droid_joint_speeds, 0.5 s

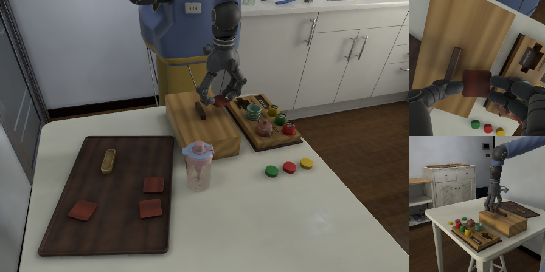R joints 122 33 -114 122 -71 18 71, 636 -118 129, 1 0 -100, -28 96 0, 45, tips 0 -35 159, 15 32 160, -15 32 160. Torso joints 502. Camera 1389 -462 636, -73 29 -62, 34 94 3

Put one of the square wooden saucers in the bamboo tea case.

[-0.10, -0.33, 0.18, 0.15, 0.07, -0.07, 0.97, 0.80, 0.000, 0.000, 0.000, 0.000, 0.000, 0.000, 0.000, 0.000, 0.000, 0.001]
